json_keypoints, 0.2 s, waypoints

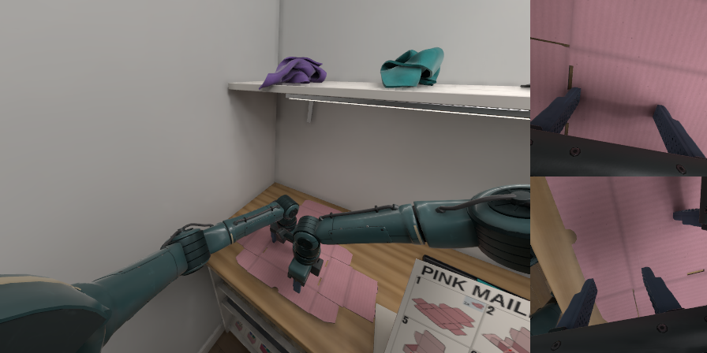R 433 21 59, 6 -2 -100, 97 -25 7, 59. L 564 97 15, 9 -3 -100, -29 -96 0, 95. Base. Head 19 31. Camera 112 28 591, 81 28 -51, 32 -95 0
{"right": {"points": [425.7, 23.3, 179.0, 395.2, 30.7, 56.7, 471.3, 10.9, 61.9]}, "left": {"points": [552.7, 100.9, 134.9, 546.7, 42.7, 15.5, 580.4, 152.3, 15.4]}, "base": [0.0, 0.0, 0.000], "head": [0.329, 0.536]}

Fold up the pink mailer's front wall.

{"right": {"points": [431.4, 22.9, 184.2, 401.3, 30.0, 61.8, 477.4, 10.1, 67.3]}, "left": {"points": [549.2, 103.8, 116.2, 539.7, 45.4, -3.0, 573.8, 155.2, -4.0]}, "base": [-0.1, 0.0, 0.000]}
